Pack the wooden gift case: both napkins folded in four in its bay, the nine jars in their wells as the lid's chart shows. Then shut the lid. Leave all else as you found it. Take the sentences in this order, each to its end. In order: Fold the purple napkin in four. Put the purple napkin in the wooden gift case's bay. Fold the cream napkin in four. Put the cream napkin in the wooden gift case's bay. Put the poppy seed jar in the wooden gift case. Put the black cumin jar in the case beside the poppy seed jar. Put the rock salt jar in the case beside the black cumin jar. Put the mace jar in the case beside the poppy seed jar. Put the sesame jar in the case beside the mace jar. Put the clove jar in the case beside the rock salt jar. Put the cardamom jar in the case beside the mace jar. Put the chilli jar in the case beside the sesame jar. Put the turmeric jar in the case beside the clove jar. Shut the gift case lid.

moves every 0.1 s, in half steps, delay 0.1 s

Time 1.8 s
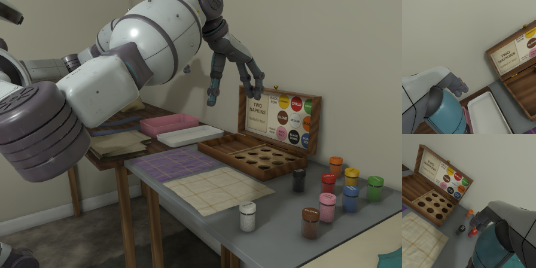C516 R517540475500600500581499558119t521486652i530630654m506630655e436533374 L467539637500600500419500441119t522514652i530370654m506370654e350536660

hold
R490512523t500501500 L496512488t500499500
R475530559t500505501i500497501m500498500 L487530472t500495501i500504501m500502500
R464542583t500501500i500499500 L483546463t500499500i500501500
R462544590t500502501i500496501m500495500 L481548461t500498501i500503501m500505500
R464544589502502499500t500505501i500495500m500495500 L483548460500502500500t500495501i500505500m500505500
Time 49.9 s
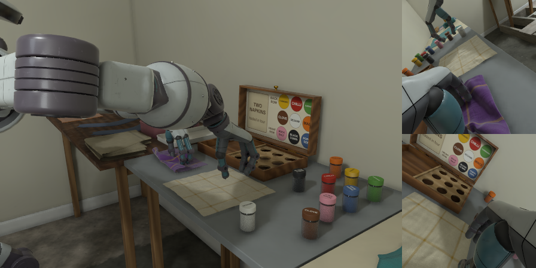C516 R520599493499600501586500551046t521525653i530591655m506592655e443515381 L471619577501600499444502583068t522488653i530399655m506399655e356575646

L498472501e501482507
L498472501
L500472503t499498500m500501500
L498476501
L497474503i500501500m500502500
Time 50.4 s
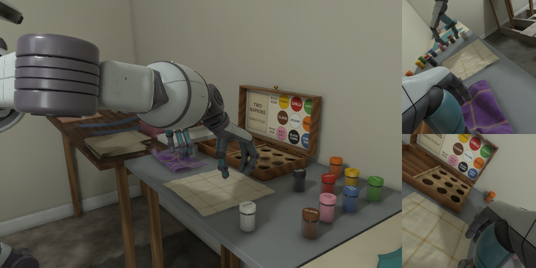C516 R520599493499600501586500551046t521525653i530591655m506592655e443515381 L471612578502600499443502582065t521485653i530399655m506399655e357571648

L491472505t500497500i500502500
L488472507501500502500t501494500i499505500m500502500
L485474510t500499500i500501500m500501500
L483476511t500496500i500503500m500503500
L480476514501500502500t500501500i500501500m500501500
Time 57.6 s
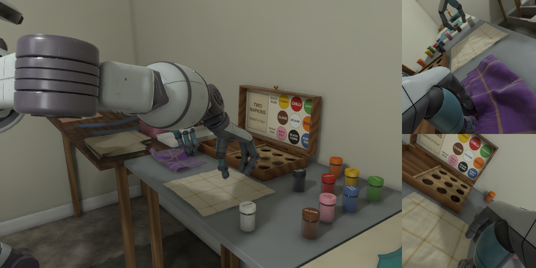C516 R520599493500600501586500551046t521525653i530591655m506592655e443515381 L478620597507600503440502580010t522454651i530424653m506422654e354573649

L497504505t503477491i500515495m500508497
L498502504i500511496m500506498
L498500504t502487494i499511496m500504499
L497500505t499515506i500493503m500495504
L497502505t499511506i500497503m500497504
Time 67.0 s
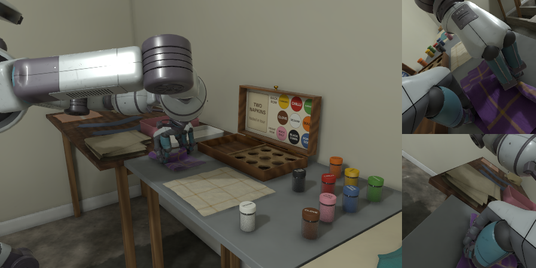C516 R458619574498600502443498582000t522556650i529572654m506570652e478518452 L476620599507600503440502580000t519446654i527436655m505440654e352573649

Rt502511496i500486496m500497499 L501504502t505477491i501515494m501504497
R503508497t501509496i500488496m500498499 L500502500t503490496i501508497m501501499
Rt501504498i500491497m501500500 L500500500t502504499i500495500m500495500
R503506497t500495501i500497499m500502501 L502494499t502501500i500502499m500498500
R502504499t499486503i500505501m500507502 L502490499t501504500i500499499m500495501
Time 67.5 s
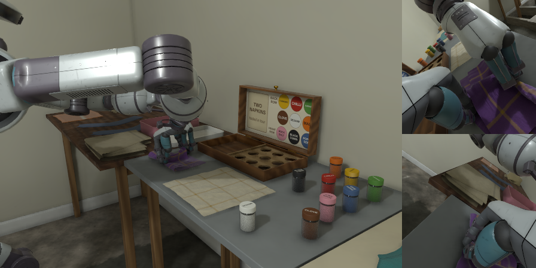C516 R458619574498600502443498582000t522554650i530571654m506570652e478518452 L476620599507600503440502580000t521448653i530433655m506437654e352573649

R502500499i500503501m500505502 L502486499
R502498499t500487502i500508501m500506501 L501480502t501505500i500495500m500494500
R502494499i500505501m500502501 L501474502t501501500i500499500m500499500
R500482497t500490501i500505500m500504500 L500466503t500504500i500496500m500497500e501480507
R500468497t500497501i500501500m500501500 L497462503t500502500i500499500e502476509
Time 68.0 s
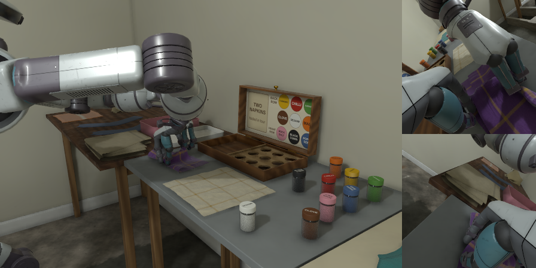C516 R459618574499600501443498582021t521536653i530579655m506578655e478517452 L476614599507600503440502580001t521453653i530431655m506431655e353570650

R502452499t500497500i500503500m500504500 L495456504t500505500i500495500m500495500e500476510
R502446499t500501500i500501500m500502500 L495458504t500502500i500499500m500499500
R503448497t500498500i500504500m500505500 L497466505t500504500i500496500m500496500
R505458496500502500500t500501500i500501500m500501500 L497474505498498501500t500501500i500498500m500499500
R505472496500516500500t500497500i500504500m500504500 L495482507498488501500t500504500i500495500m500495500
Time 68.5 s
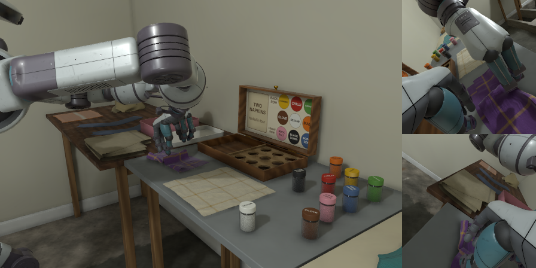C516 R459605573499600502443498582028t521534654i530582655m506582655e476511448 L475604600507600503439502579011t521458653i530426655m506426655e352565652

R503484495500528500500t500499500i500501500m500501500e490458488 L495488507498478501500t500502500i500499500m500499500
R506488495500536500500t500496500i500504500m500504500 L492490506498472501500t500505500i500496500m500496500
R509488495500536500500t500499500i500500499m500500499 L491490505498470501500t501502500i500499500m500499500
R512492493497536500500t500496500i500503500m500503500 L489492506498468501500t501504500i500496500m500496500
R513492494499536498500t500499500i500501500m500501500 L489492506498468501500t500501500i500499500m500499500
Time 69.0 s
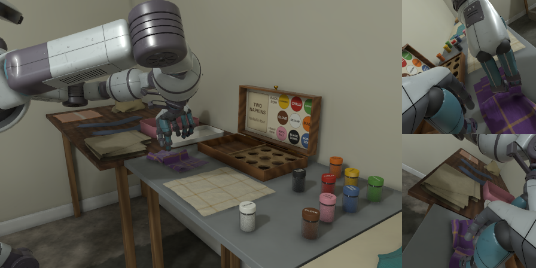C516 R461602571499600501470499595034t521531653i530585654m506585654e473498446 L473601602505600503422502562020t521462653i530422655m506422655e347564655

R516492495499538498500t500497499i500503500m500503500 L488492507497470500500t500504500i500496500m500496500
R517492492500538500500t500499500i500501500m500501500e473416524 L486494509497470500500t500501500i500498500m500498500e477492513
R519490492499536498500t500498500i500502500m500502500e473424527 L483494508498470501500t500504500i500495500m500495500
R521492491499534498500e473432530 L485494507498472501500t500501500i500499500m500499500
R522494492500534500500e481456518 L483496508498472501500t500504500i500496500m500496500
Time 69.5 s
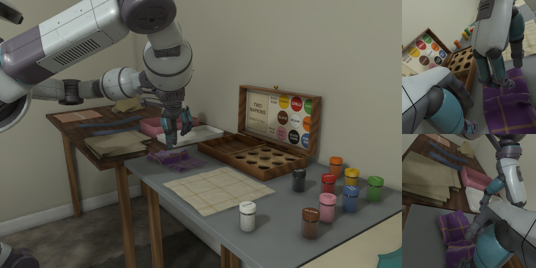C516 R466600570500600501503499600039t521528653i530588655m506588654e467478452 L470599604504600502408503538028t521466653i530417655m506417655e342562659

R522496492498536501500e499500486 L483496508498472501500t500501500i500499500m500499500
R526494491497536500500t501499500i500501500m500501500e509532464 L481494508498470501500t500504500i500496500m500496500
R531496490499536498500e513542462 L481496508498470501500t500501500i500499500m500499500
R532496489500538497500t500498500i500502500m500501500e510538468 L478498508500470503500t500504500i500497500m500497500
R531496490500538500500t500499500i500501500e508530475 L476496509498470501500t500501500i499500500m500499500
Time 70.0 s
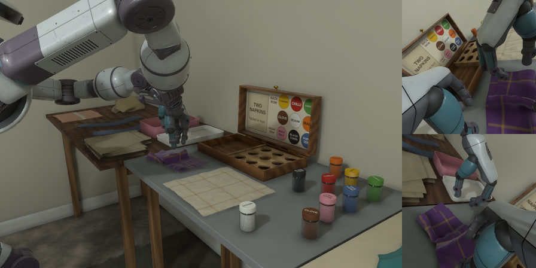C516 R473598567500600500535500594042t521527653i530589655m506589654e468483445 L465598606502600501401502512035t521469653i530414655m506414655e337562660

R534498491500538500500t500498500i500501500m500501500 L475500510498470501500t500505500i500496500m500496500
R535498489499536498500t500499500 L476500512498470501500t500501500i500499500m500499500
R535498489499536498500t500498500i500501500m500501500 L475498510500470503500t500504500i500496500m500497500
R535498489499536498500t500499500m500501500 L475498510500472503500
R525500493499524498500 L482498507498480501500m500498500
